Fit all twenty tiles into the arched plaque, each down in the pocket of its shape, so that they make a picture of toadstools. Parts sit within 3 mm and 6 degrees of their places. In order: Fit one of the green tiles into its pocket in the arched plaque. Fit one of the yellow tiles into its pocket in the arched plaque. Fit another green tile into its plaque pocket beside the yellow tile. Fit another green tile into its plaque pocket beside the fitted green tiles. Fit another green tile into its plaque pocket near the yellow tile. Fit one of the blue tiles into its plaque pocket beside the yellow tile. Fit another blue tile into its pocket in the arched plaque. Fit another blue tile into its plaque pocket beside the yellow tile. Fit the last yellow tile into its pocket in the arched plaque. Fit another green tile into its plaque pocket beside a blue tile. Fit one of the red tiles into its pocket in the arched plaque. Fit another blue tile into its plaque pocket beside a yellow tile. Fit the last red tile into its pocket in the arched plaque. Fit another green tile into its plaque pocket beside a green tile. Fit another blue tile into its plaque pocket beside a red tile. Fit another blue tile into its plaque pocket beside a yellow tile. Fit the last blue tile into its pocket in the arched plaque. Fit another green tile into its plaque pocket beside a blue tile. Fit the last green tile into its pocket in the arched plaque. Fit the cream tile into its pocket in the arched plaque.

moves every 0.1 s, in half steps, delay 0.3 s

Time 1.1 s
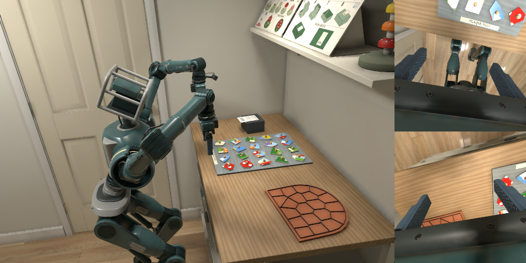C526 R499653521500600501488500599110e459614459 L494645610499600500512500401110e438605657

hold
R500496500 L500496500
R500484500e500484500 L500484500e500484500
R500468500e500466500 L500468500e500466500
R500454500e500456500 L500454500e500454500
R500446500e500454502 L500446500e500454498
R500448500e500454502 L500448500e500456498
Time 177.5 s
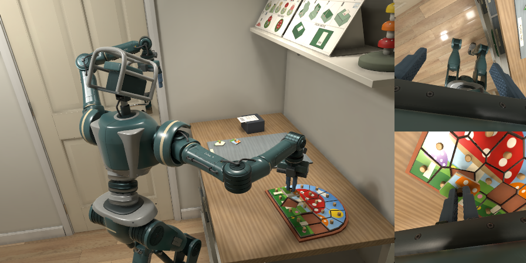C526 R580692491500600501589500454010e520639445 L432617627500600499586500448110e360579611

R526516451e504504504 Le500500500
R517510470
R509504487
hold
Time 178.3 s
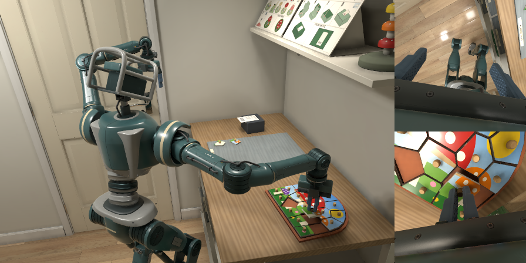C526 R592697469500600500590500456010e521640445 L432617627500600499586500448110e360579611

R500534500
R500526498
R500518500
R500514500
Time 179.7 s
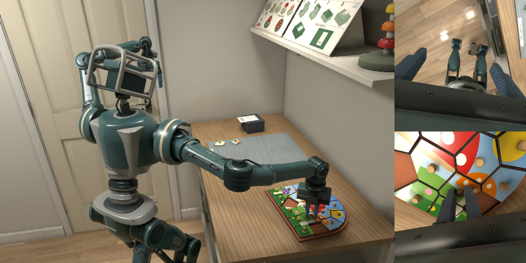C526 R592705469500600500590500456016e521639446 L432617627500600499586500448110e360577612

hold
R498486502
R497472508
R491458529
R484450552
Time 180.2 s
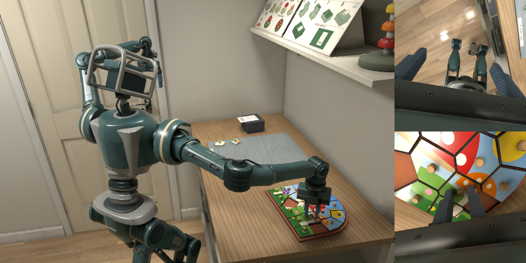C526 R592705469500600501590500456024e521639446 L432617627500600499586500448110e360577612

R475454575e505500505
R470464592500502500500e511504509
R468474602e518502516
R466480605500502500500e525500521
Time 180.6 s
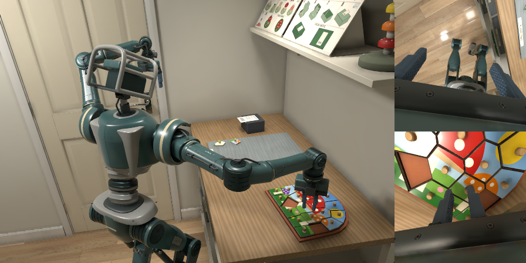C526 R590697474500600501590500456024e521637445 L432617627500600499586500448110e360577612

R466486605500502500500
R466490605
R466494605
R466496605500502502500
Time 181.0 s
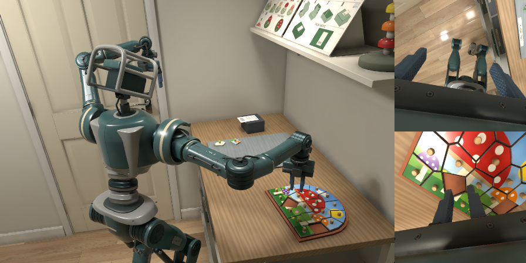C526 R583691495500600500589500455024e524638448 L432617627500600499586500448110e360577612

R466498607
R466498607502502500500
R466500605
R466500605
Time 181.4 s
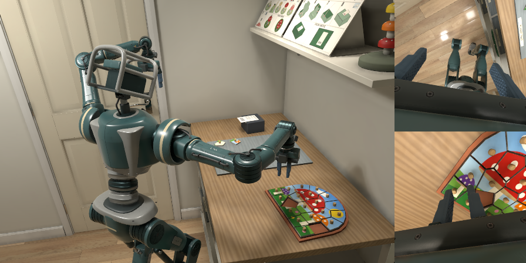C526 R576689516500600500589500454024e531637456 L432617627500600499586500448110e360577612

R466502605500502500500
R466504605
R466504605
R466504605502502500500e526496588 Le500500500
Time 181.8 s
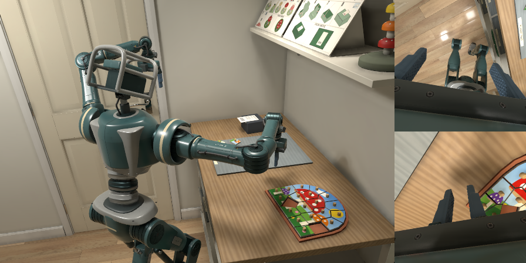C526 R569689539500600500588500453024e540637469 L432617627500600499586500448110e360577612

R466504605
R466504605
R464506605500502500500
R466506605
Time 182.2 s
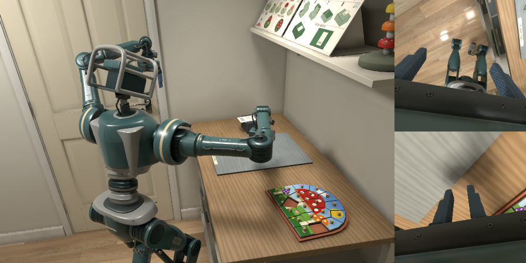C526 R561690561500600500588500452024e546638487 L432617627500600499586500448110e360577612

R466506605
R466506605
R466506605502502500500
R466508605e474498602
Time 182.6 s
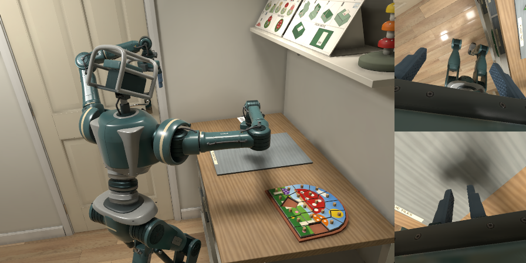C526 R554690583500600500587500451024e548638508 L432617627500600499586500448110e360577611

R466510605500502498500
R468510602500502498500
R470512592
R475514577
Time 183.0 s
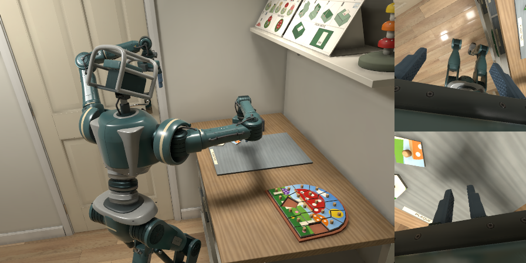C526 R546692605499600500587501450024e544639530 L432617627500600499586500448110e360577611

R482512554
R490510533502502500500
R496504517
hold
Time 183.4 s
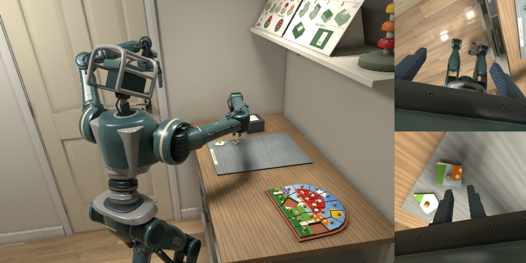C526 R540694624500600499586500449024e534639549 L432617627500600499586500448110e360577612

hold
hold
R500520500
R500538498
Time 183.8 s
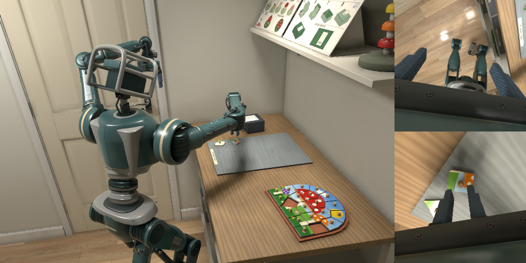C526 R538696629500600500586500448024e531640554 L432617627500600499586500448110e360577612

R500542498
R502532500
R500520500
R500512500
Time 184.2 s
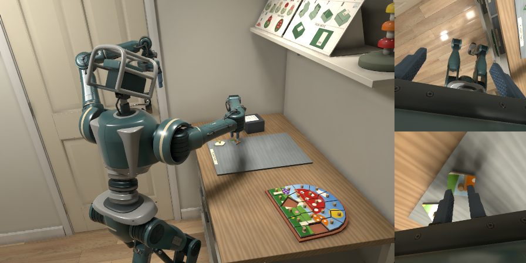C526 R538701629500600500586500448024e531642554 L432617627500600499586500448110e360577612

hold
hold
hold
R500500500500500500476
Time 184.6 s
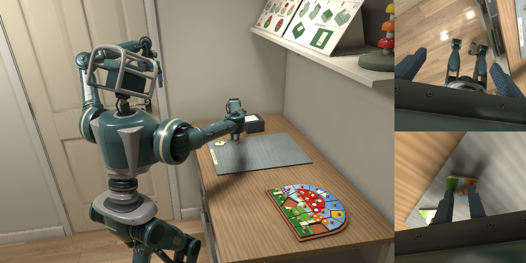C526 R539704629500600500586500448024e531644554 L432617627500600499586500448110e360577612

R500502500
hold
hold
hold
hold
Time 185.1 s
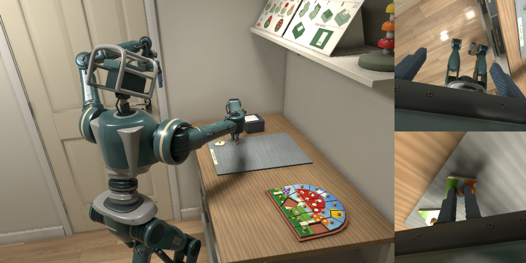C526 R539705629500600500586500448012e531644554 L432617627500600499586500448110e360577612

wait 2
R500488496500498500500
R503474490
R511456471500494500500
R518450448500488500500
R525454423500484500500
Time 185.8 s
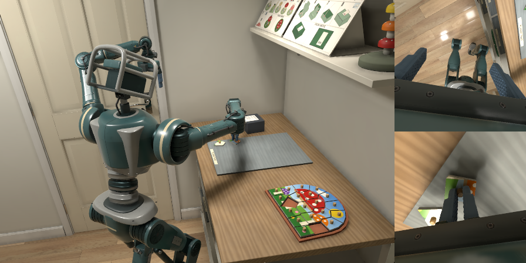C526 R538703628500600500586500449011e531644554 L432617627500600499586500448110e360577612

R529464406498482502500
R532472398498482502500
R532480396498482500500
R534486393500480500500
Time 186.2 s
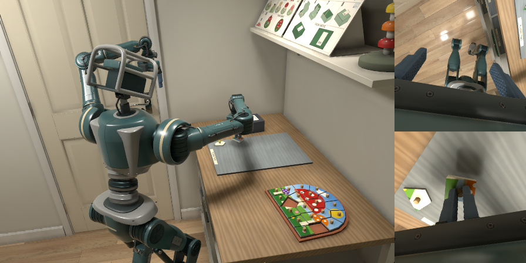C526 R543694616501600501590500457011e539640543 L432617627500600499586500448110e360577612

R534490393500480502500
R534492393498482502500
R534494393498482500500
R534496395498480500500
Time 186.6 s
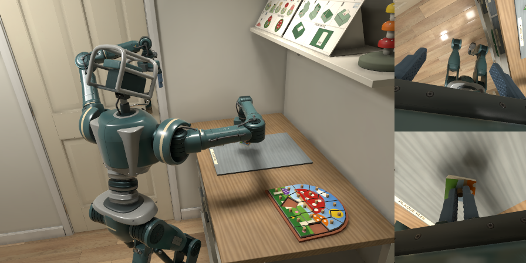C526 R550690594500600501595500470011e547638521 L432617627500600499586500448110e360577612

R534498395500480500500
R532500394500482500500
R532500394498482500500
R534500395498480502500
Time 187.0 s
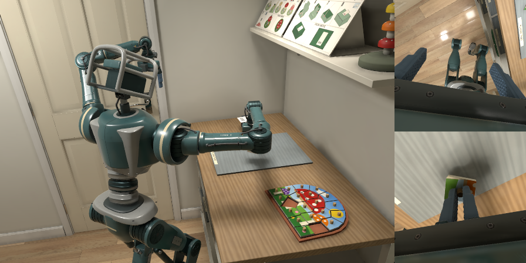C526 R557689572500600500599500484011e548638499 L432617627500600499586500448110e360577612

R534502395498480502500
R534504393500482500500
R532504394500482500500
R534504393500480500500e462500430
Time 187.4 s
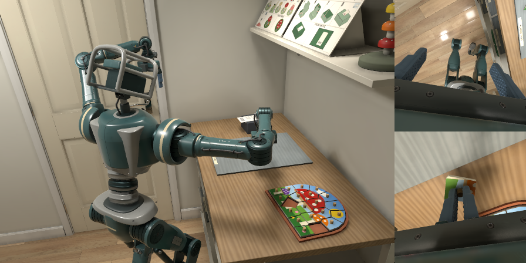C526 R564689549500600500600500498011e544638479 L432617627500600499586500448110e360577612

R534504395498480500500e461504438
R534504395498480500500e461504444
R534504393498482500500e460500448
R534506393500482500500e460500454
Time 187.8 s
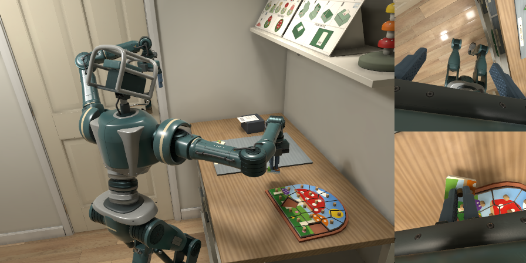C526 R571690527500600501599500511011e536637463 L432617627500600499586500448110e360577612

R532506396500480500500e463500460
R532506396500480500500e466500466
R534506393500480500500e470500471
R534506393500480500500e475502479
